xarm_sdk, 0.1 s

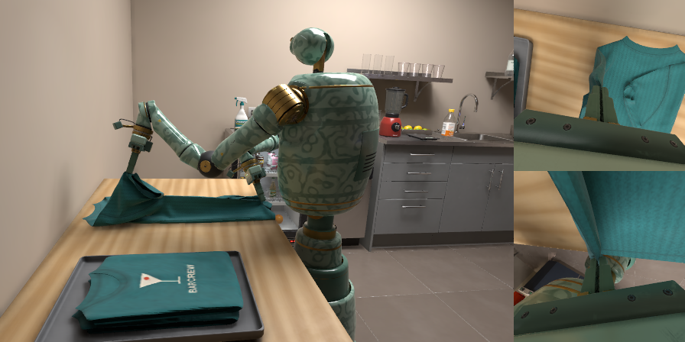R 212 84 72, -52 9 -85, 62 -65 -45, 3. L 534 441 191, 7 35 -93, 68 -70 -21, 2. Base. Camera -522 1274 523, 53 -82 -24, -83 -55 5
right.set_servo_cartesian([211.8, 84.2, 72.2, -152.1, 16.5, 52.3])
right.set_gripper_position(23)
left.set_servo_cartesian([534.2, 441.0, 190.6, -167.0, -16.7, 40.7])
left.set_gripper_position(15)
base.move(0.0, 0.0, 0.0)

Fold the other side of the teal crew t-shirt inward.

right.set_servo_cartesian([214.4, 80.2, 65.6, -149.6, 15.8, 53.0])
right.set_gripper_position(0)
left.set_servo_cartesian([563.9, 409.5, 187.8, -165.8, -19.5, 39.3])
left.set_gripper_position(0)
base.move(-0.1, 0.1, 0.0)
